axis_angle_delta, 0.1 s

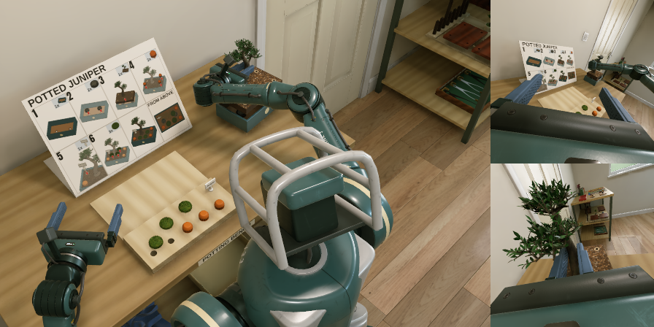R 636 -450 985, 18 -96 -19, -98 -18 -2, 19. L 405 229 1106, 66 -75 -7, -75 -66 4, 110. Base. Camera -284 447 1957, 48 -47 -74, -70 -72 0

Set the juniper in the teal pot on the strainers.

right position: -0.2 0.0 -0.7; rotation: -0.06 0.46 0.89 0.1; gripper: 1.3
left position: 0.0 0.0 0.0
base: 0.0 0.0 0.0
